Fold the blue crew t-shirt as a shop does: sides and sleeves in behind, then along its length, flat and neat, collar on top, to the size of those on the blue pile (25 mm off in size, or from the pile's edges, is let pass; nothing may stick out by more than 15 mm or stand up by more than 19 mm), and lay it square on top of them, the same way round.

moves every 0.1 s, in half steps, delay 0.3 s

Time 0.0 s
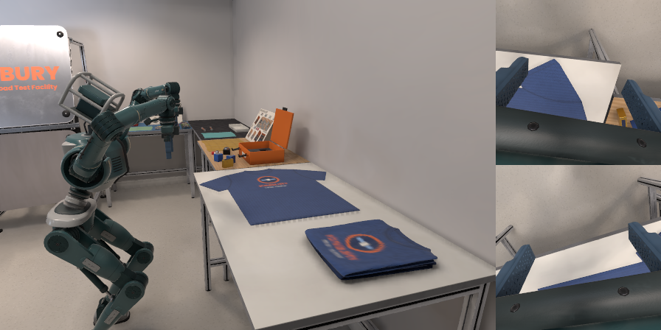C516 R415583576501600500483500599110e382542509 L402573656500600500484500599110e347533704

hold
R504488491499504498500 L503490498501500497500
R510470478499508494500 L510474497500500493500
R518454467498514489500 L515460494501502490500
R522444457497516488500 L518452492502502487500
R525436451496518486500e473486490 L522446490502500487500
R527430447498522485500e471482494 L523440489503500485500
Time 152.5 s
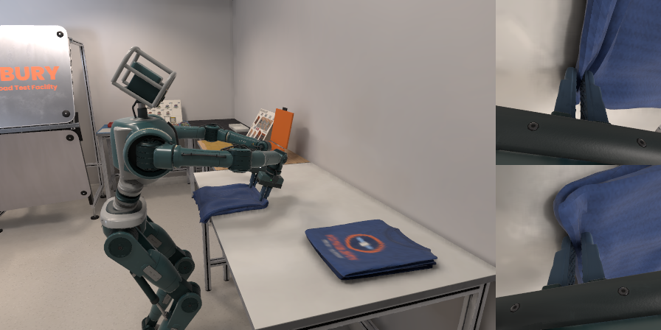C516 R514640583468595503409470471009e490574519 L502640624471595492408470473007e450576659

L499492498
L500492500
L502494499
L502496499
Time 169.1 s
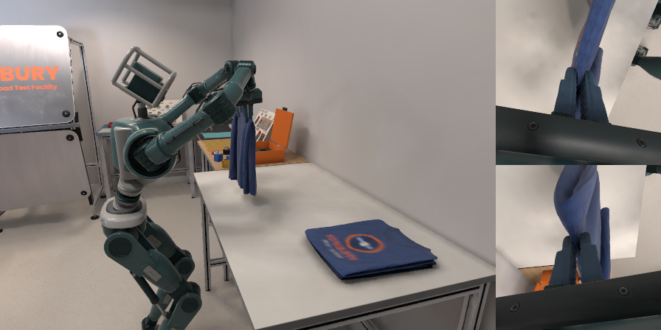C516 R499548577504595530404512474007e476526495 L489548613515599492405512471008e432526665

R500500500502500499500
hold
hold
hold
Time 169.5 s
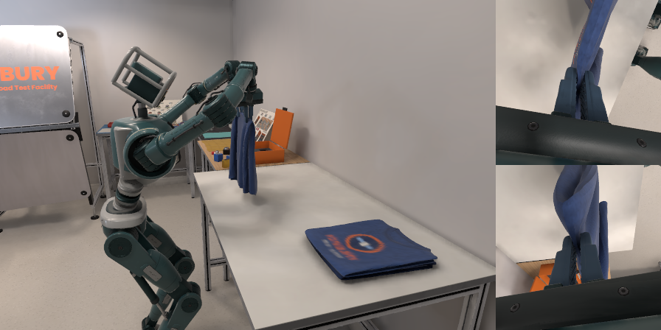C516 R499548577501594535404511474007e476527493 L489548613515599492405512471008e432526665

hold
R500498500
hold
hold
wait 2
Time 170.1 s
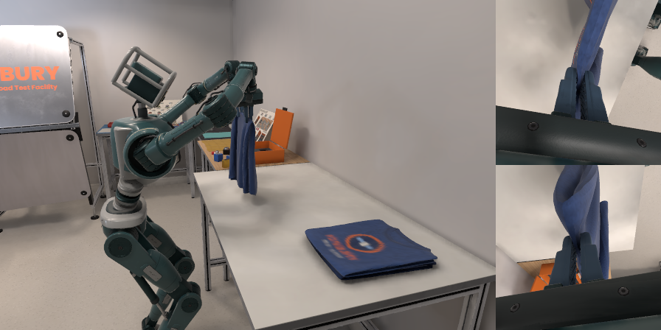C516 R499548577502594535404512474007e476528493 L489548613515599492405512471008e432526665

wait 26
R500498500497500499500
R500498500496500498500
R500500500495500499500
R500500500494500497500
R500498500492500498500
R499498498492502498500
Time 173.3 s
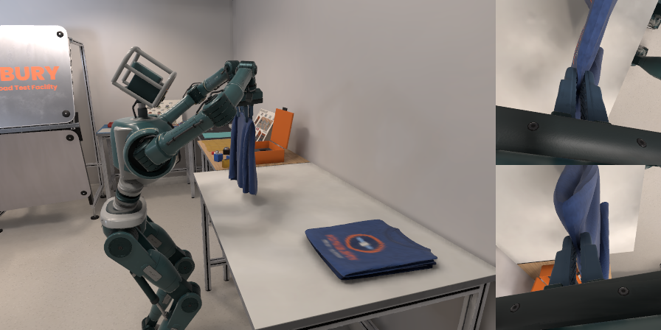C516 R499548577502594533404512474007e476527494 L489548613515599492405512471008e432526665

R500500500491502496500
R500500500491500496500
R500500500489500497500
R500500500489500497500
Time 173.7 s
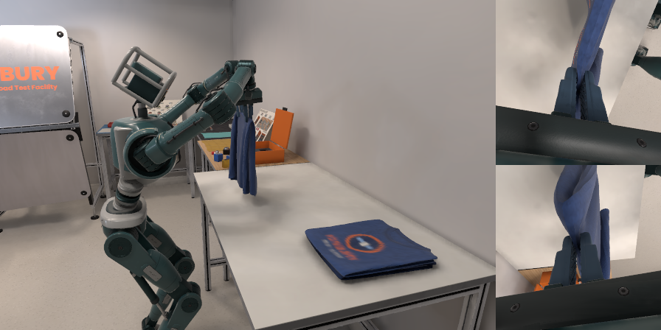C516 R499548577505596526404512474007e476525497 L489548613515599492405512471007e432526665

R500500500492500498500
R500498500494500497500
R500498500494500497500
R500500500495502499500
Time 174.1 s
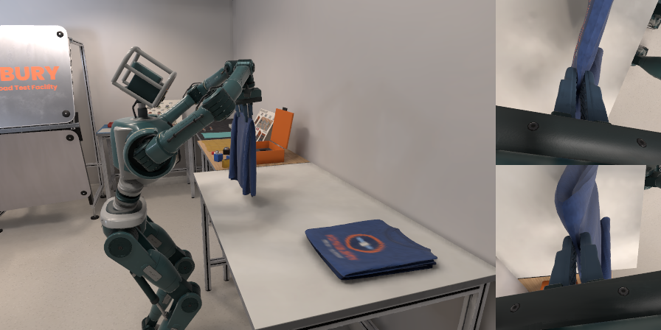C516 R499548578506598519404512473007e475523500 L489548613515599492405512471007e432526665

hold
hold
hold
hold
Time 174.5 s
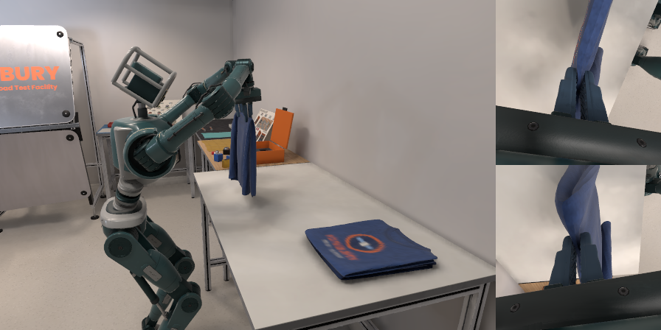C516 R499548578508598516404512473007e475522502 L489548613515599492405512471007e432526665

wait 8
R500496500 L500496500
R500484500e497482499 L500484500e500484500
R500466500e497464499 L500466500e498466501
R497452499e498456501 L497454499e500456500
R498448501e498456504 L500448500e500454496
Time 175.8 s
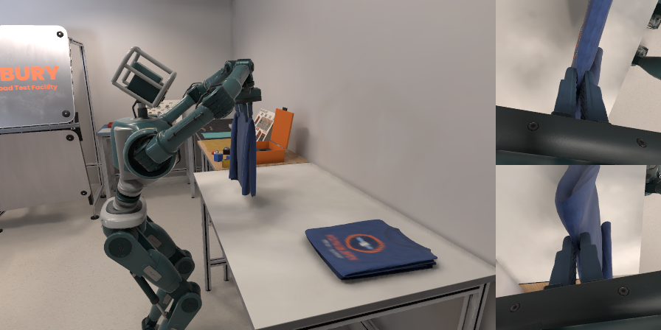C516 R499548577508598516404512473007e475522502 L489548613515599492405512471007e432526665

R500454500e499458503 L500452500e501456497
R500458500e500458500 L500458500e500458500
R500462500e501460497 L500464500e499460503
R500474500e502464496 L500474500e500466507
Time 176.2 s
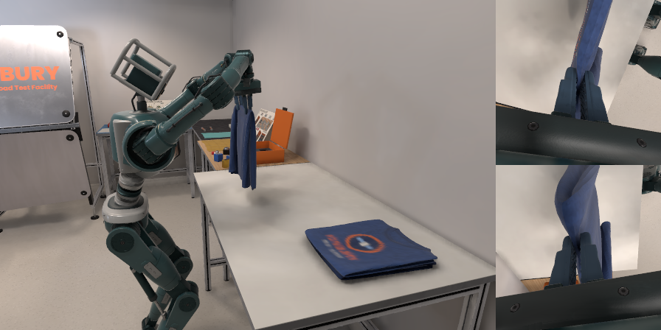C516 R499538578508598516404512473007e474513502 L489538613515599492405512471007e432518664

hold
hold
R502500499
hold
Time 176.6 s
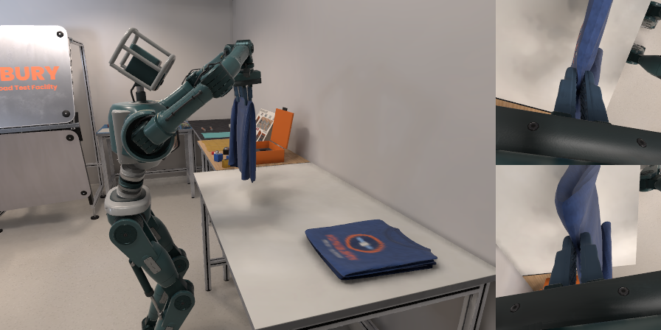C516 R499530578508598516404512473007e475505502 L488531613515599492405512471007e432509665

hold
hold
hold
B500499500
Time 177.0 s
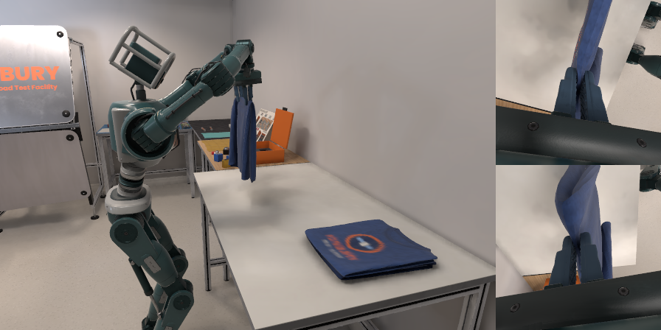C516 R499530577508598516404512473007e475504501 L489531613515599492405512471007e432509665

B500497500
B501494500
B502491499
B503488499
B503486499
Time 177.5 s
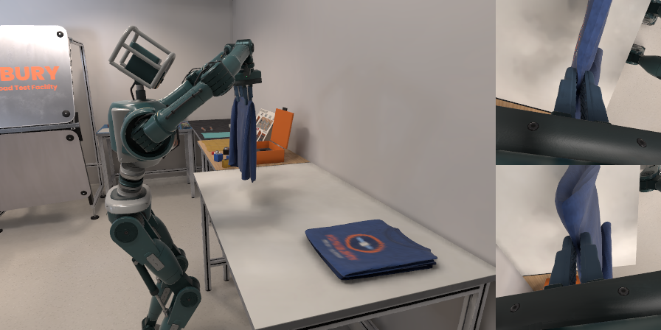C516 R499530577508598516404512473007e475504501 L489531613515599492405512471007e432509665

B504483499
B504480498
B505477498
B505475498
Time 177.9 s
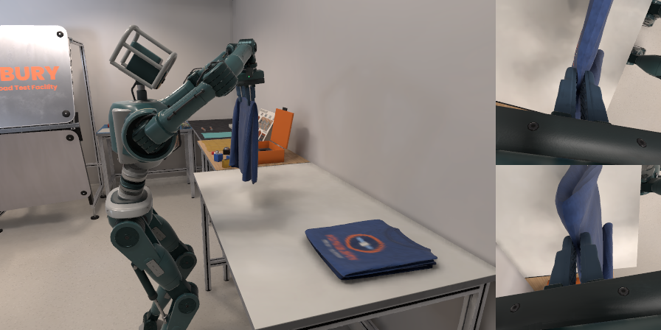C516 R502530572508598516404512474007e477504496 L492531607515599492405512472007e435509660

B506473498
B507471498
B507469498
B507468497
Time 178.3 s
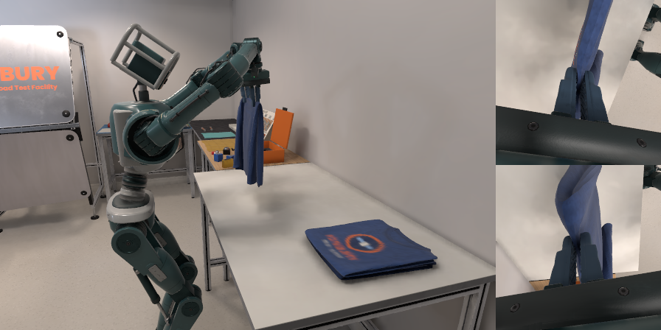C516 R508530560508598516404512474007e483504484 L498531596515599492405512472007e442509648

B508466497
B508464497
B508463497
B508462497
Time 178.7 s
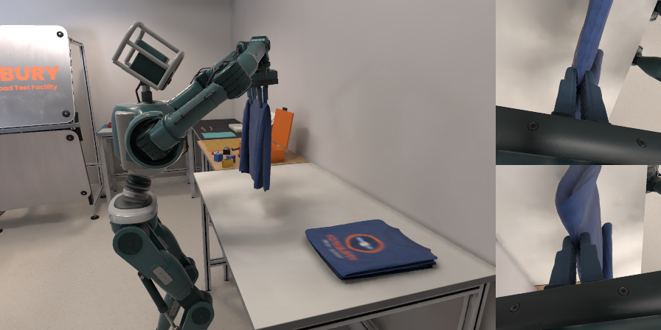C516 R514530548508598516404512475007e488504475 L504531584514599492404512473007e447509639

B509461497
B509461497
B509461497
B509460497
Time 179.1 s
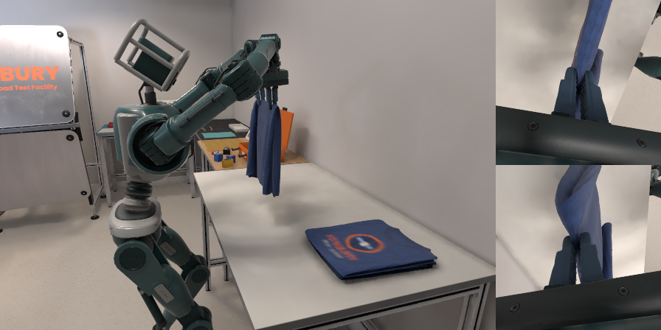C516 R522530533508598516404512476007e495504459 L512530569514599491404512474007e456509624

B509460497
B509461497
B509462497
B508462497
